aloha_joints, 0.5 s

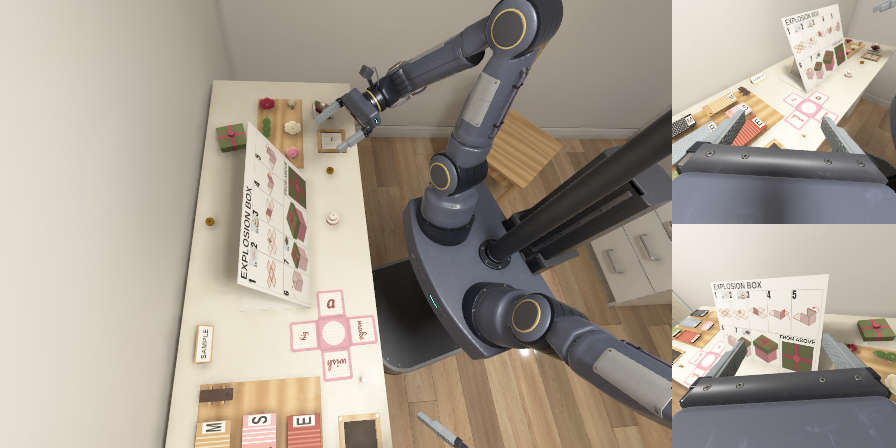R joints 81 -9 10 132 76 65 50, 332 -396 259, 90 20 -39, 16 -98 -14, 110. L joints 51 17 10 109 51 69 39, 421 297 223, 46 -79 -41, -88 -45 -12, 110. Torso joints 532. Base. Camera 567 146 923, -22 -39 -89, -94 32 9
[0.883, 0.293, 0.167, 1.903, 0.882, 1.204, 0.689, 1.00, 1.413, -0.150, 0.171, 2.307, 1.331, 1.133, 0.876, 1.00, 0.532, 0.000, 0.000, 0.000]

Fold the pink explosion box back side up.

[0.565, 0.487, 0.233, 1.739, 0.693, 1.012, 0.873, 0.50, 1.162, -0.086, 0.494, 2.265, 1.296, 0.640, 0.989, 0.75, 0.532, 0.000, 0.000, 0.000]
